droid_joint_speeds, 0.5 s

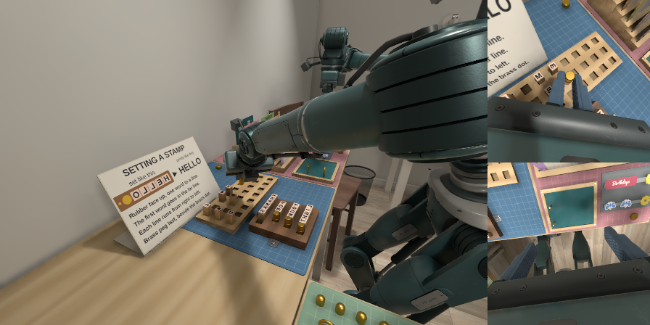R joints 94 40 -77 126 102 -101 88, 331 -119 231, 0 0 -100, 0 -100 0, 110. L joints 93 61 -115 107 -80 24 -20, 508 187 96, 41 -57 -71, -82 -58 0, 14. Torso joints 384. Base. Camera 281 717 387, 35 -84 -40, -92 -38 -1

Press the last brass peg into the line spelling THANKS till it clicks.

[0.00, 0.00, 0.00, 0.00, 0.01, 0.00, 0.00, 0.00, -0.50, 0.30, 0.63, -0.37, 0.96, 1.05, -1.90, 1.00, -0.002, 0.000, 0.000, 0.000]
